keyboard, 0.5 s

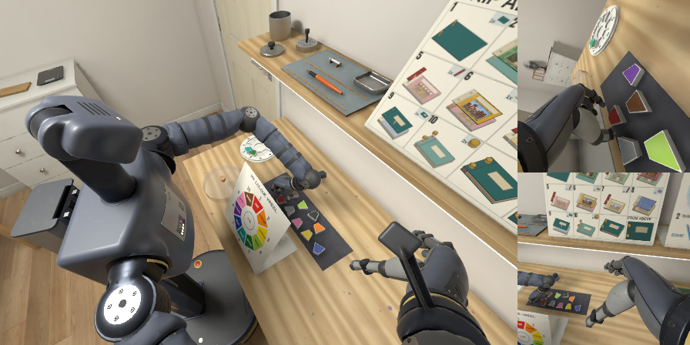R 173 389 133, -19 82 54, 94 0 34, 96, tips 15 -12 123, 21 106 124, 4 106 125, -13 107 122, -28 104 102. L 15 869 557, -30 93 -20, 56 0 -83, 30, tips 15 -15 124, 16 -77 125, 6 -44 74, -10 -40 66, -22 -39 60. Camera 915, -8 78 62, 100 10 0

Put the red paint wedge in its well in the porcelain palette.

L> d1 f17 s1 q1 x14 thumb 0 -8 0 index 0 7 0
